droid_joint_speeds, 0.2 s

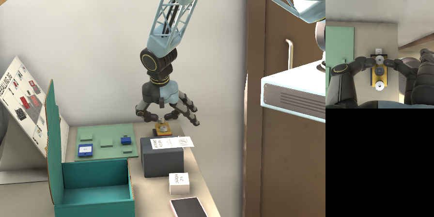R joints -84 56 -53 124 42 19 135, 559 255 57, 36 -32 -88, -61 -79 4, 17, tips 0 -21 157, 30 111 168, 0 19 159, -30 110 168. Torso joints 586. Camera -705 1350 642, 72 -62 -31, -66 -75 -3

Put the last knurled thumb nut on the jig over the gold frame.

[0.00, 0.00, 0.00, 0.00, 0.00, 0.00, 0.00, 0.84, 0.000, -0.017, 0.000, 0.000, 0.008, -0.007, 0.000, 0.017, 0.000, 0.000, 0.007, -0.006, 0.000]
